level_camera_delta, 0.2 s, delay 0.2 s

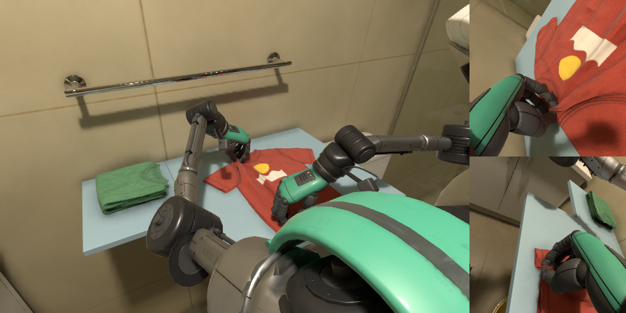R 130 453 429, -2 100 1, -99 -2 -10, 0, tips 14 44 121, 19 59 125, 4 58 124, -12 55 122, -28 57 109. L 1 450 698, -8 96 26, -90 4 -43, 0, tips 19 -44 122, 28 -57 124, 4 -59 125, -12 -56 122, -28 -58 109. Base. Camera 467, 0 54 84, 100 0 0

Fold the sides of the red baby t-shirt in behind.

R500503501500500499500t507534478i501476489m501489495r500498500l500498500 L499506500499500501501t502465478i491517493m501513494r500502500l501502500 B500500500
